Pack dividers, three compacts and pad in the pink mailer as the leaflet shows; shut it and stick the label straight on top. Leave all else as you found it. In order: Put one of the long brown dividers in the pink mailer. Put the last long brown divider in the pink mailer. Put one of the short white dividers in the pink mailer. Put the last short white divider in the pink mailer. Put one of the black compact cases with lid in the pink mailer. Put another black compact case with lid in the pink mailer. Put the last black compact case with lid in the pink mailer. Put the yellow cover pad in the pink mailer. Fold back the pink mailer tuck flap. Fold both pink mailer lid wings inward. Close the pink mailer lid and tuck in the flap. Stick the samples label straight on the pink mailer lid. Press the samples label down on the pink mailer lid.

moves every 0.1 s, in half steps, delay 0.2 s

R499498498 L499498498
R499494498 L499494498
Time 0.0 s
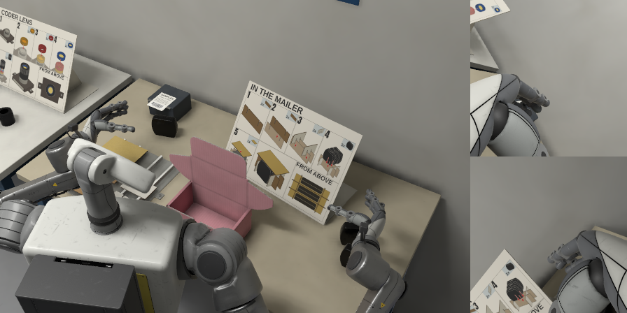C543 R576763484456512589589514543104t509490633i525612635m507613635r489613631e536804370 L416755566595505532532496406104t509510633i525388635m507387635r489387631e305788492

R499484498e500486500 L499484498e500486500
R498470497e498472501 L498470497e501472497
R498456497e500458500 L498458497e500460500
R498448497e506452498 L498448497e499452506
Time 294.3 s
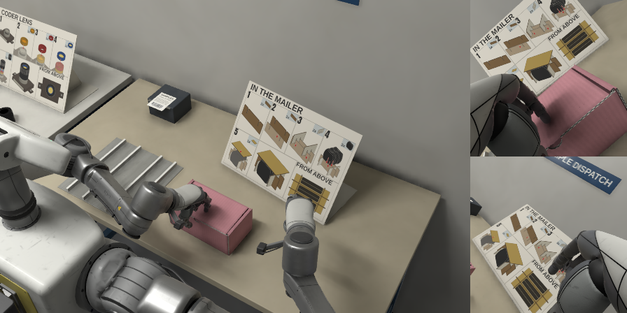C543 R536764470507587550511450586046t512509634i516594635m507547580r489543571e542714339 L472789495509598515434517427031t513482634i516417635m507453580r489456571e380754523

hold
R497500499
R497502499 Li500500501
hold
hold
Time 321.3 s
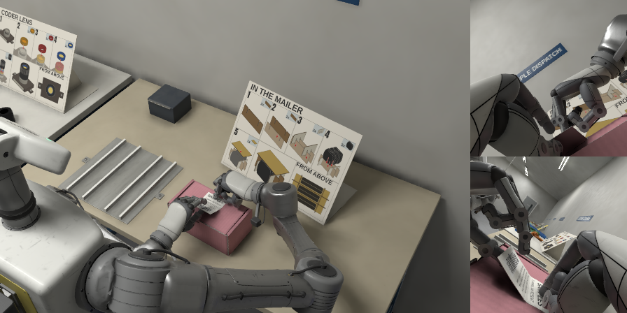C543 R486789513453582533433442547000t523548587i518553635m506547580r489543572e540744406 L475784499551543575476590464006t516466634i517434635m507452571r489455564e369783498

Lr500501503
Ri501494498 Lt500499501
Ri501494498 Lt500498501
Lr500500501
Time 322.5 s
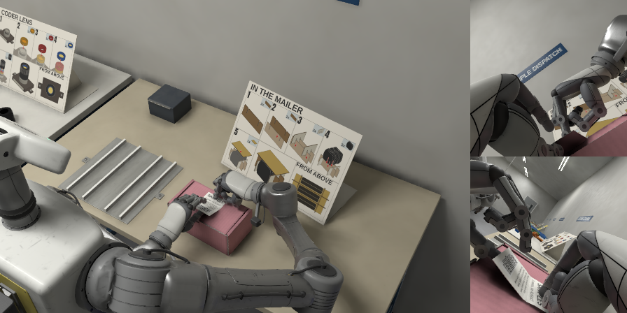C543 R486789513452581533433442547000t523548587i518553635m506547580r489543572e540744406 L474784499551543575476590464010t515468635i517432635m506453580r489456572e369783498

Ri501493498 L488494484
Ri501492497 L487494483
hold
Ri501494498 Lt501497498
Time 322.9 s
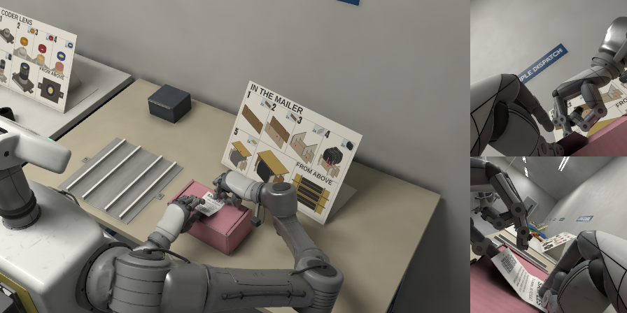C543 R486789513452581533433442547000t523548587i518552635m506547580r489543572e540744405 L473784497551543575476590464009t516467635i517432635m506453580r489456572e368783498

hold
L497498495
hold
hold
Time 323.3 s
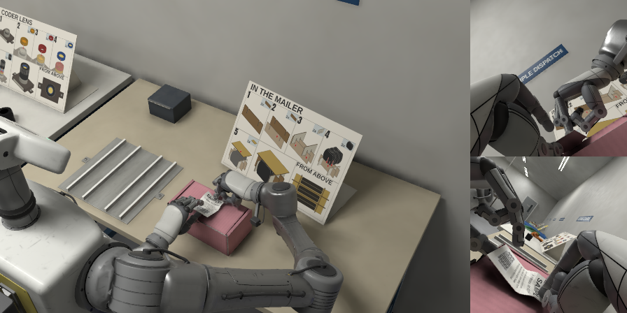C543 R486789513452581533433442547000t523548587i519551634m506547580r489543572e540744406 L472784496551543575476590464008t516466634i517432635m506453580r489456572e368784497

L498496501
R498512501 L500496504
R498508501 L503498508t500499500
R498502501 L505500508t500501500
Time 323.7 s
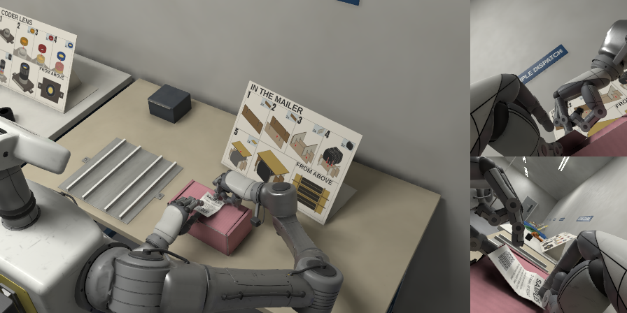C543 R486789513452581533433442547000t523548587i519551634m506547580r489543572e540744406 L472784496551543575476590464007t516465634i517432635m506453580r489456572e368784497

R498498501 L505500508
R500492500 L504498507
R499488498 Lt500501501
R497486499 Lt500502501
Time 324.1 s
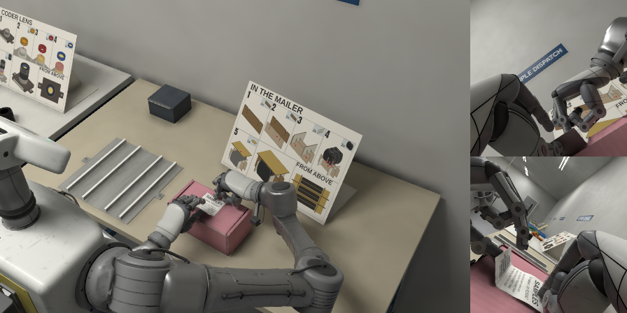C543 R486788513453582533433442547000t523548587i519550634m506547580r489543572e540743406 L474784498551543575476590464007t516465633i517432635m506453580r489456572e368783498

R497484499i500501500 L497500499
R499486498i500502501 Lt500503501
R499490498
R497496499 Lt499504501
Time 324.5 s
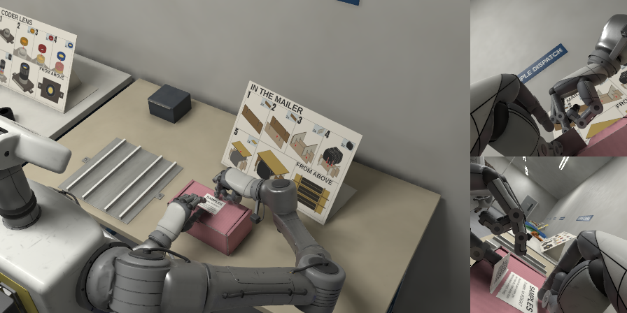C543 R486786514453582533433443547000t522547587i519548633m506547580r489543572e541742406 L474783498551543575476590464006t516465634i517432635m506453580r489456572e368783498

Ri499502501
Ri499502501 Lt499505501
hold
Lt499505501
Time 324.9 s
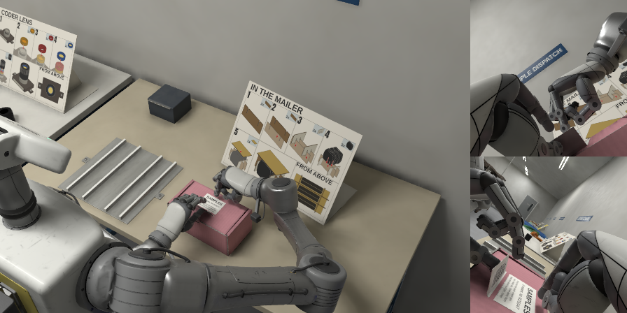C543 R486785513453582533433443547000t522547587i519550634m506547580r489543572e542741405 L474783498551543575476590464006t516465634i517432635m506453580r489456572e368783498

R496502498 Lt499505501
R496512498 Lt499505501
R496516498 Lt499505501
R496516498 Lt499505501
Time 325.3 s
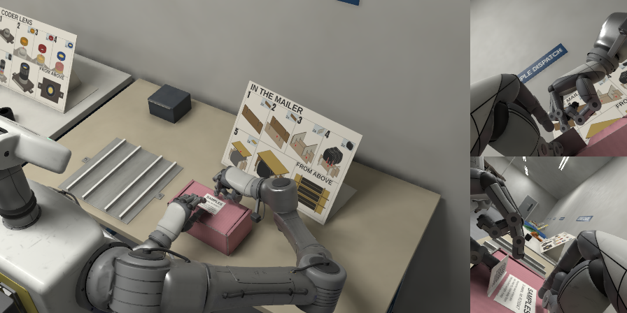C543 R486785513453582533433443547000t522548587i519550634m506547580r489543572e541741405 L474783498551543575476590464007t516466634i517432635m506453580r489456572e368783498

R496514498
R497512499 Lt499505501
R496510498i500502501 Lt499505501
R493510497
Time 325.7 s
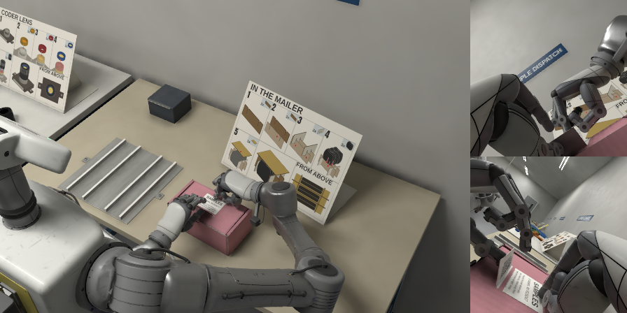C543 R486789513453582533433442547000t522548587i519550634m506547580r489543572e541743405 L474783498551543575476590464008t516466634i517432635m506453580r489456572e368783498

R491510494 Lt500501500
R487510491 Lt501497499
R485510488i500498499 Lt501496499
R484510486i500498499
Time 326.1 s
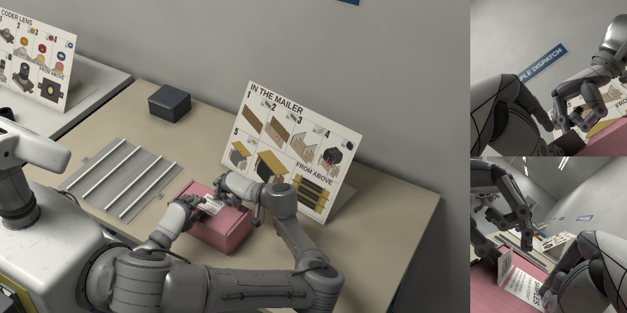C543 R486789512453582533433442547000t522548587i518553635m506547580r489543572e541744405 L474784498551543575476590464012t515471635i517432635m506453580r489456572e368783498

R483510485i500498499
R485508484i501491497
R487508487i501493498
R489510490i501492498
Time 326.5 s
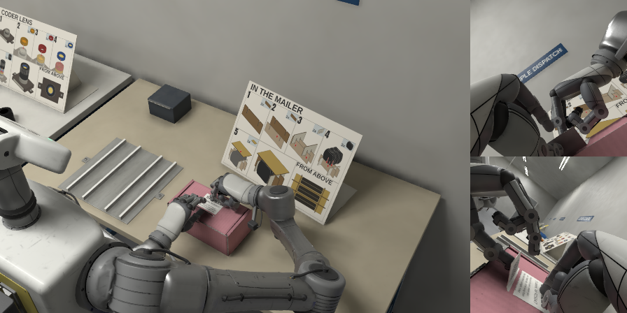C543 R484789510453582533433442547000t522548587i518557636m506547580r489543572e541744403 L474784499551543575476590464009t516467634i517432635m506453580r489456572e368783498

R491512494i502490497
Ri501491497
hold
R494512494i502490497
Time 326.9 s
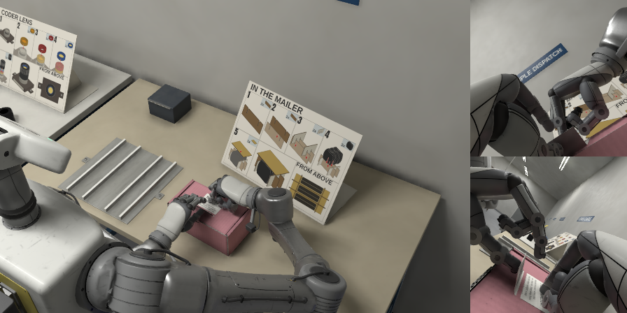C543 R483789509453582534433442547000t522548587i518557636m506547580r489543572e541744401 L474783499551543575476590464008t516467634i517432635m506453580r489456572e368783498

R494512494
Ri502490497 L496498498e503494505
Ri502488496 L494498494
Ri502487496 L493498493
L493500493
